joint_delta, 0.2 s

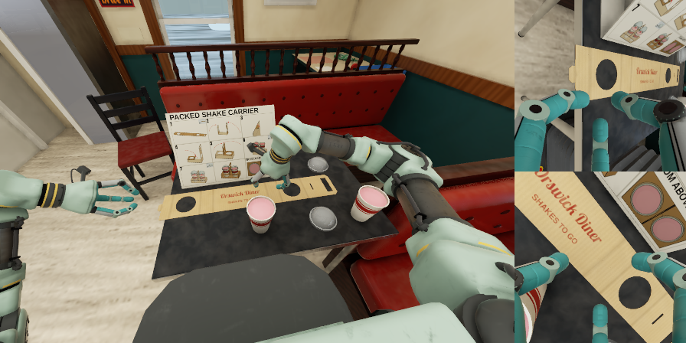R joints 75 36 -72 117 -150 113 -72, 506 -120 115, 30 12 -95, 36 -93 -1, 75, tips 0 -46 146, 39 23 147, -39 23 147. L joints 25 43 7 102 -138 122 -73, 493 326 117, 33 -64 -69, 49 -51 70, 29, tips 0 22 146, 19 -11 146, -20 -11 147. Torso joints 348. Base. Camera 106 -13 565, 70 -12 -71, -17 -99 0

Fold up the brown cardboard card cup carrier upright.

R501462470432513500537501t500501500i500500500m500500500 L501476506434492508548499t500500500i500500500m500500500 B500500500
